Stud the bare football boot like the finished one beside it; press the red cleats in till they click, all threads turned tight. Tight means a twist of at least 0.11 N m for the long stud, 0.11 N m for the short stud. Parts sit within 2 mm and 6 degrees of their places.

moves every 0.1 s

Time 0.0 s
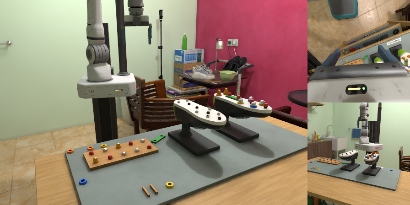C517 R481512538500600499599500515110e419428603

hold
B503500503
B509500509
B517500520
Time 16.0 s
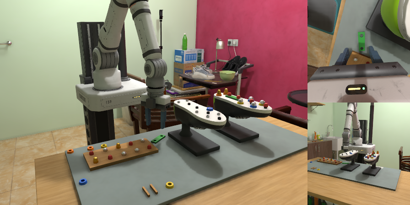C517 R502591468499600499585500447057e476450505

R500518500501502499500
R501509500501501499500
R500503500
R500501500
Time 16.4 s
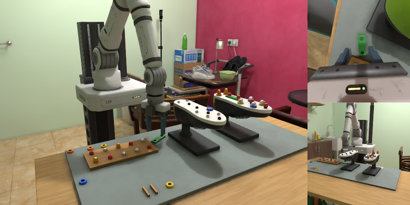C517 R502596468500600500583500445057e478453501

hold
hold
hold
R500507501
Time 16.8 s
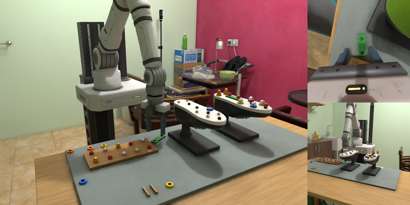C517 R502596468500600500583500445057e478454501

R500514502
R500515501
R500512501
R500508501
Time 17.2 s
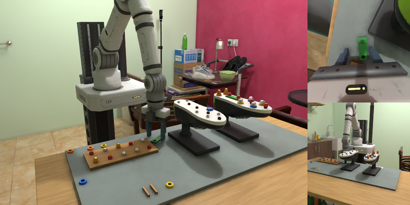C517 R502602469500600500583500445057e481457498

R500504500
R500502500
hold
hold
R500501500500500500460
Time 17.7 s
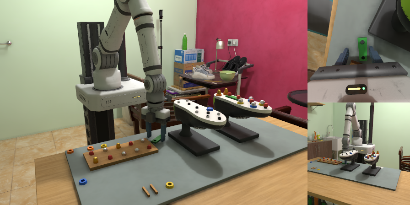C517 R503603469500600500584500445057e481458497

R500501500500500500460
R499501500500500500460
R498500501500501501460
R499500500500501501461
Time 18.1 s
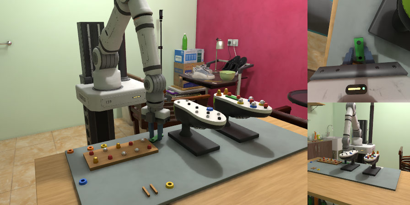C517 R502603469500600500583500444025e481458497

hold
hold
hold
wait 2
R500494500
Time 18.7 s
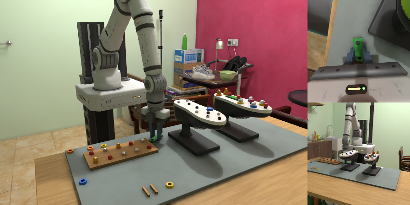C517 R502603469500600500583500444023e481458497

R500486501500499500500
R500475501500494500500
R501464500501489500500
R503454499501483500500
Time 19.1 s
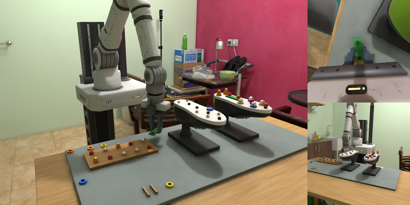C517 R503593469500600500588500452023e477451503

R507448498500478499500
R514447497500476499500
R520449495500477500500
R527454493500477501500
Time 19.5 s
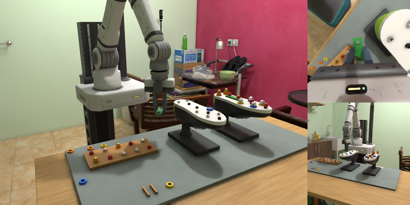C517 R508570467500600500599500484023e470441516

R535460491501476500500
R543472489501476500500
R547484488500477500500
R544499488500477499500
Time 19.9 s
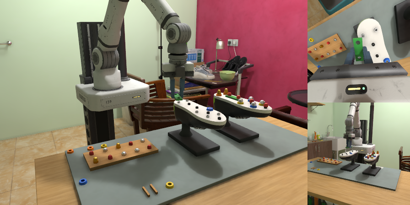C517 R526557464499600500598501520023e475443517

R537509490500478499500
R525512493500482499500
R515510496500487499500
R506506499
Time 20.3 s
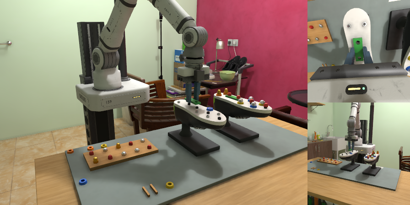C517 R538561461500600501589500546023e483449513

R501503500
hold
hold
R499503500500499500500
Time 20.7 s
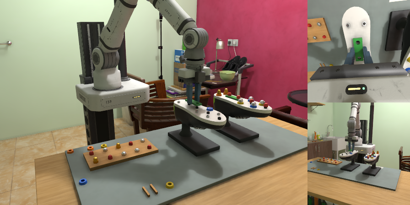C517 R538562461500600500588500547023e483449513

R499505500
R499506500
R499505501
R500506501
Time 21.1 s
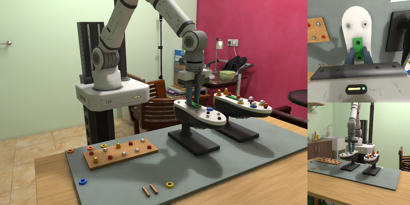C517 R538565461500600500588500547023e484450512

R500506500
hold
hold
R500501500500500500510
R500501500500500500508
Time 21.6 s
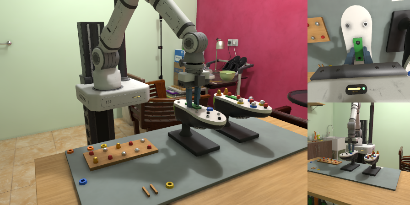C517 R538566461500600500588500548023e484450512

hold
hold
hold
hold
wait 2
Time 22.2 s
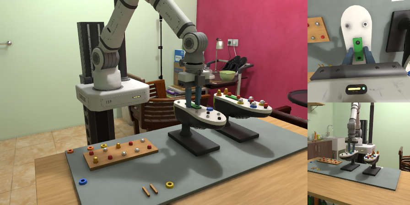C517 R538566461500600500588500548031e484450512

R499495500
R499487499
R498475496500501500500
R496470491500501500503
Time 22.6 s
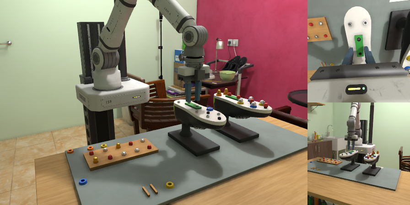C517 R538558459500600500588500547031e482448513

R490480475500501500500
R484497460
R482513452500501500500
R482523454500502500500
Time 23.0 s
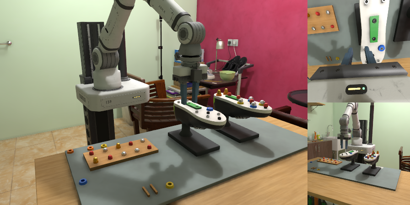C517 R531559442500600500589500545034e480451506

R483528456
R483529456500501500500
R482528455499502500500
R482528455499502500500
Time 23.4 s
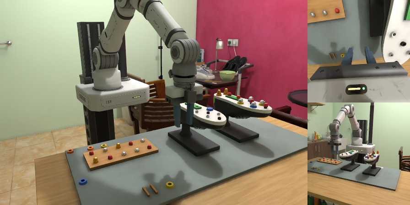C517 R524571423500600500590500543034e481463491

R482528456
R482528456500501500500
R483528456499502500500
R483529458
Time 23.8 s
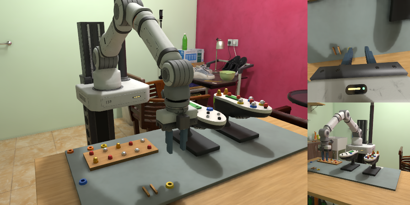C517 R517584403500600500591500541034e479479478

R486529464499501500500
R489526472500501500500
R494520483
R497515492499501500500
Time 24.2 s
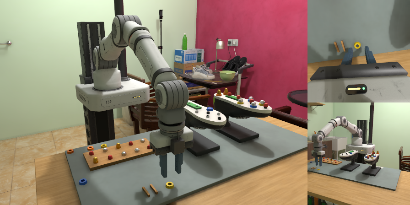C517 R513594393500600501592500540034e478495469

R499508497
R500504499
R500501500
hold
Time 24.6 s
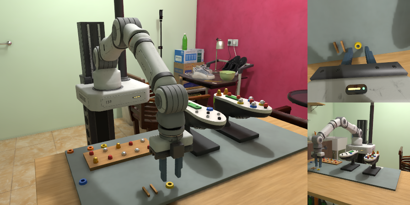C517 R513596392500600500592500540034e478497468

hold
hold
R498501501
R497504501
R497508500
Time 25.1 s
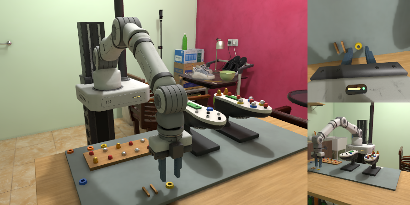C517 R512597392500600500592500540034e478496468

R499512500
R500513500
R500511501
R500508501
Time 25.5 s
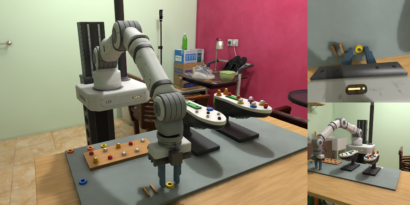C517 R512602392500600500592500540034e478500467

R500504500
hold
R500500500
R500500500500500500466
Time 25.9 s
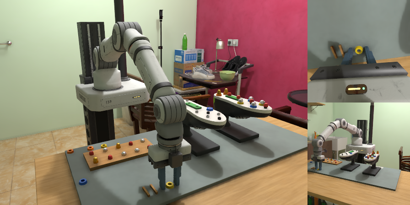C517 R512603392500600500592500540034e478500467

hold
hold
hold
hold
hold
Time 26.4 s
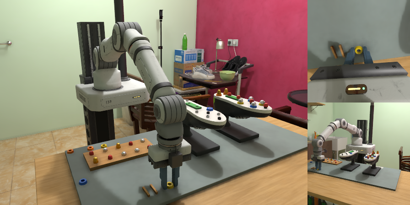C517 R512603392500600500592500540023e478500467

R500494501
R501486502
R505478510500499500500
R510473519500498500500
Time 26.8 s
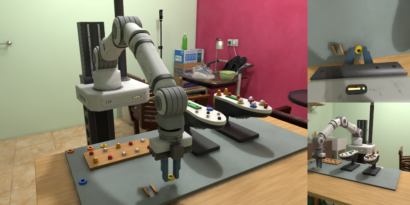C517 R514596395500600500591500541023e478496469

R515468527500497500500
R518466532501495500500
R520466535501495500500
R520467536500495500500
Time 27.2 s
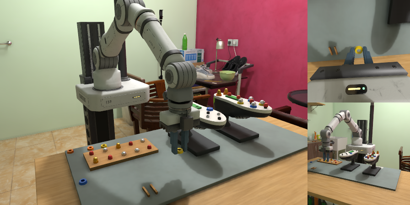C517 R521582409500600500588500547023e481479478

R519467536500495500500
R519467535501495500500
R520467535501495500500
R520467535500495500500
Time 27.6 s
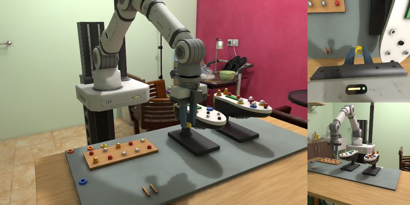C517 R530568425500600500585500553023e483465490

R520467536500495500500
R520471536501495500500
R519484533501495500500
R516497528501496500500
